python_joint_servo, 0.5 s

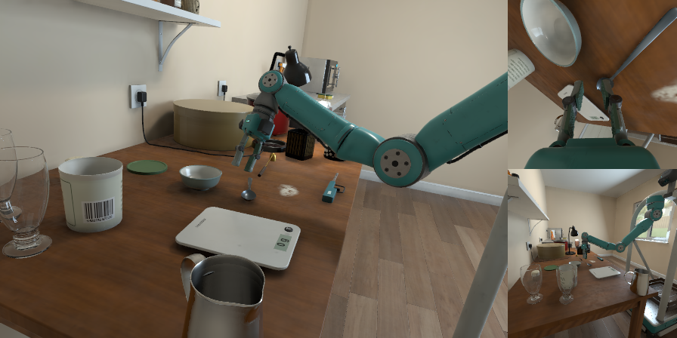R joints 22 37 75 33 -113 31, 961 -145 82, 12 49 -86, -62 -64 -45, 31. Camera 657 636 351, 31 -90 -32, -93 -36 9
arm.servo_j([0.390, 0.643, 1.303, 0.576, -1.965, 0.537])
arm.gripper.move(0.031)

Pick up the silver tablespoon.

arm.servo_j([0.459, 0.657, 1.205, 0.616, -1.969, 1.045])
